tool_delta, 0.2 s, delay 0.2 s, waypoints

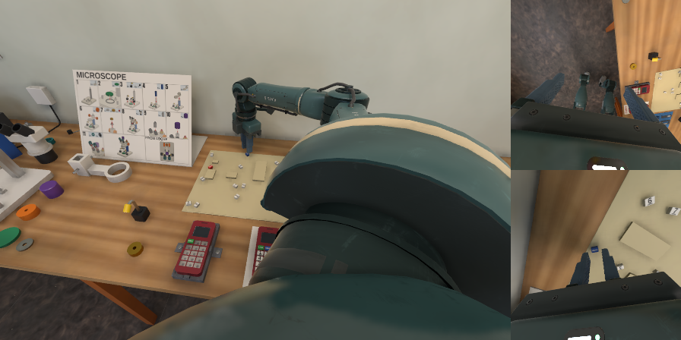R -30 463 618, 0 100 -1, 55 0 -83, 23. L -423 166 77, 0 100 0, 55 0 84, 110. Base. Head -57 43. Camera 1286, 0 68 73, 100 0 0

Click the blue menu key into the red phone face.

R500499506500501500500 L500500500 B500500500 E500500
